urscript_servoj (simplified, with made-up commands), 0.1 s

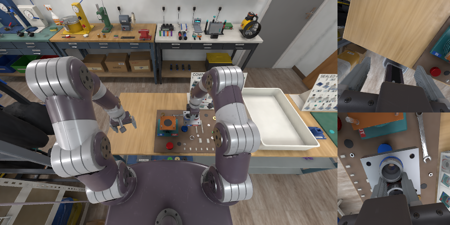R joints -5 37 20 94 -2 31 -82, 470 -155 156, -1 -2 -100, 100 -1 -1, 32. L joints 12 16 18 124 0 22 4, 352 248 215, 0 0 -100, 27 -96 0, 94. Torso joints 847. Base. Head 0 55. Camera 16 0 852, 57 0 -82, 0 -100 0
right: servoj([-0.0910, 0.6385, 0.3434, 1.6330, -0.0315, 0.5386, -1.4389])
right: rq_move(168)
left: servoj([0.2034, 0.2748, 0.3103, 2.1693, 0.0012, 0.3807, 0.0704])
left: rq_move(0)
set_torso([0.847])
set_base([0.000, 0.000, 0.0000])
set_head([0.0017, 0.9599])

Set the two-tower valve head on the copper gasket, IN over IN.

right: servoj([-0.2070, 0.6125, 0.3264, 1.6305, -0.0187, 0.5852, -1.3357])
right: rq_move(251)
left: servoj([0.2046, 0.2744, 0.3111, 2.1704, 0.0041, 0.3787, 0.0666])
set_base([0.000, 0.000, -0.0004])
set_head([0.0001, 0.9601])
